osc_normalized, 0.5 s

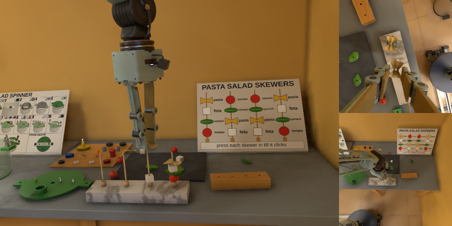R 651 223 176, 1 0 -100, -84 -54 -1, 30. Base. Camera 405 -496 404, 40 89 -21, 90 -42 -6

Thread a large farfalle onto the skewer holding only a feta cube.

[-0.022, -0.007, 0.002, 0.001, 0.004, -0.021, 1.00, 0.000, 0.000, 0.000]
